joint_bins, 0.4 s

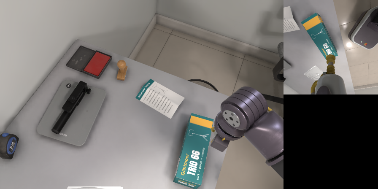R joints 72 96 95 74 0 -96 -112, 254 -613 926, 0 0 -100, -64 77 0, 40. Torso joints 555. Camera 527 -468 1557, -20 -47 -86, -94 35 2

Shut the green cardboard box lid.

done
